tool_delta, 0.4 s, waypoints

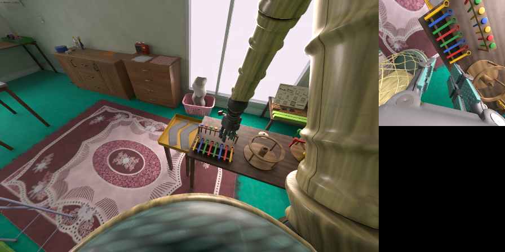R 210 563 462, 0 100 0, 92 0 38, 39. Base. Head -8 46. Camera 871, 0 72 69, 100 0 0

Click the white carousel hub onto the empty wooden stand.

R412611528499500516499 B500500500 E501500
